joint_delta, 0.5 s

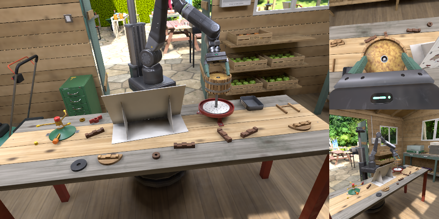R joints -28 27 95 133 -43 84, 525 172 266, 56 -26 -78, -42 -91 0, 101. Torso joints 511. Base. Camera 1285 -595 663, -76 42 -50, 51 86 -7

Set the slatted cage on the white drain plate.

R483611518371566678508
